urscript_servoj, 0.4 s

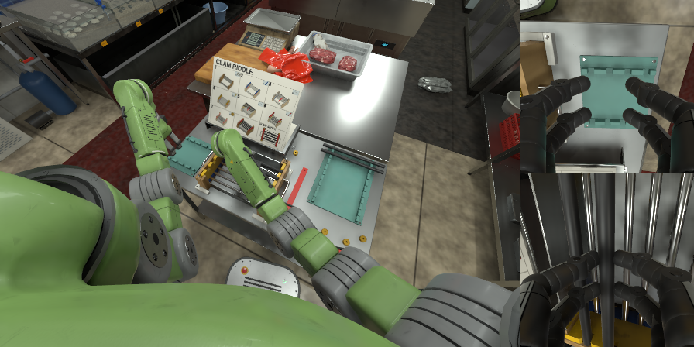R joints -49 26 19 60 123 117 20, 512 175 101, 33 -8 -94, -91 22 -34, 10, tips 18 -13 146, 18 13 145, -18 12 145, -18 -13 146. L joints 36 5 67 37 126 140 -13, 478 482 167, 0 0 -100, 24 97 0, 34, tips 18 25 147, 18 -25 147, -18 -24 146, -18 25 147. Torso joints 762. Base. Head 13 60. Camera 99 18 784, 49 11 -87, 23 -97 0
servoj([-0.8469, 0.4516, 0.3309, 1.0493, 2.1513, 2.0346, 0.3526]) # right
rq_move(235) # right
set_thumb([0.018, -0.013, 0.146]) # right
set_index([0.018, 0.013, 0.145]) # right
set_middle([-0.018, 0.012, 0.145]) # right
set_ring([-0.018, -0.013, 0.146]) # right
servoj([0.6222, 0.0883, 1.1734, 0.6391, 2.2040, 2.4423, -0.2338]) # left
rq_move(187) # left
set_thumb([0.018, 0.025, 0.147]) # left
set_index([0.018, -0.025, 0.147]) # left
set_middle([-0.018, -0.024, 0.146]) # left
set_ring([-0.018, 0.025, 0.147]) # left
set_torso([0.762])
set_base([0.000, 0.000, 0.0000])
set_head([0.2285, 1.0451])

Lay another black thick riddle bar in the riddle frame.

servoj([-0.8459, 0.4590, 0.3027, 1.0366, 2.1783, 1.9864, 0.3873]) # right
rq_move(255) # right
set_thumb([0.018, 0.001, 0.140]) # right
set_index([0.018, -0.006, 0.137]) # right
set_middle([-0.018, -0.006, 0.137]) # right
set_ring([-0.018, 0.006, 0.137]) # right
servoj([0.6225, 0.0918, 1.1697, 0.6377, 2.2054, 2.4406, -0.2329]) # left
rq_move(186) # left
set_middle([-0.018, -0.025, 0.147]) # left
set_base([0.000, 0.000, -0.0002])
set_head([0.2261, 1.0423])
